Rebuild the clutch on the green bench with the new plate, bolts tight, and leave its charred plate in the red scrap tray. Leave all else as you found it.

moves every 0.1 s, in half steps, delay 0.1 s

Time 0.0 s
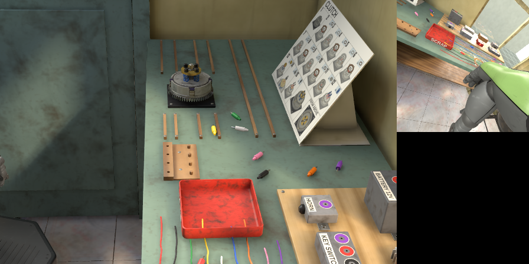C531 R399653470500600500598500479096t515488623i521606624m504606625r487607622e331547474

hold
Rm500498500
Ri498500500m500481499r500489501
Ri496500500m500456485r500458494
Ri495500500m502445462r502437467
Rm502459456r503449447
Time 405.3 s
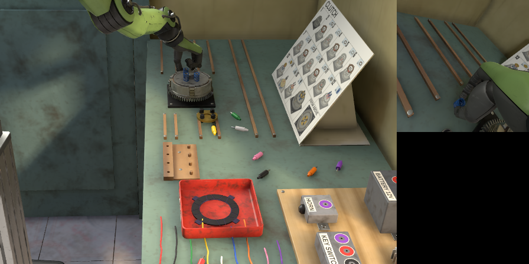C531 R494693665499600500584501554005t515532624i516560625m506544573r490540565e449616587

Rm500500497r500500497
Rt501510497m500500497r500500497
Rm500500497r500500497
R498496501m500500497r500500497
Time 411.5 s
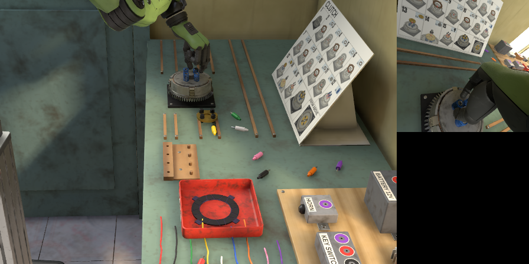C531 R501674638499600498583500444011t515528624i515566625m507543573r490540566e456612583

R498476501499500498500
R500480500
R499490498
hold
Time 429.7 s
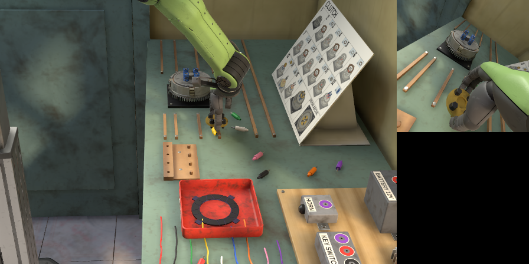C531 R516685578498600499496501600054t516512624i524581625m507581625r490542557e476582547

Rt500508500i499497500
B500500498
hold
Rt500509499i500496500
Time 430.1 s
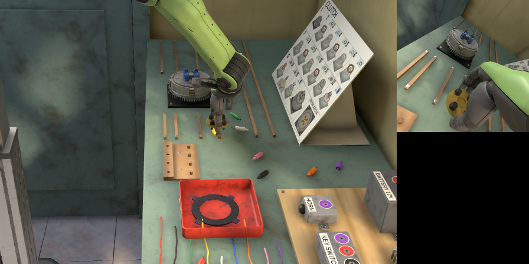C531 R517685577498600499497501600054t516512624i523581625m506581625r490542557e476582546

Rt500510499
Rr500500499 B500500499
B500500498
Rt500509499 B500500497
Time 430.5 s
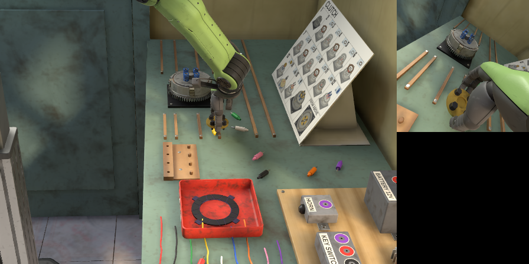C531 R517685577498600499497501600054t516512624i524581625m506581625r490542557e476582546

B500500496
B500500495
Rt500508500 B500500494
Rr500500501 B500500494
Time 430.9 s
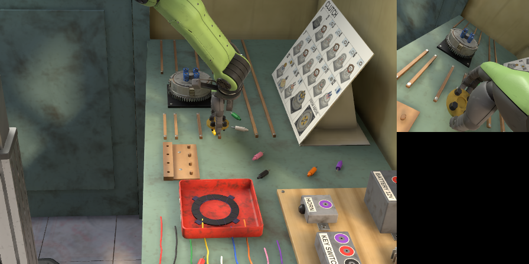C531 R517685575498600499498501600054t516512624i524581625m506581625r490542556e476582544

Ri499497500m501495500 B500500494
B500500493
Rt500510499i499496500 B500500492
B500500492
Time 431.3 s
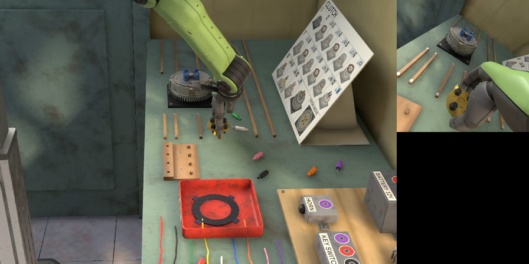C531 R517685572498600499500501600054t516512625i523581626m507581626r490542557e476582542

B500500492
Rt500508499r500500499 B500500491
Ri500496500m500495499 B500500491
Rt500507500i500497500r500500501 B500500491
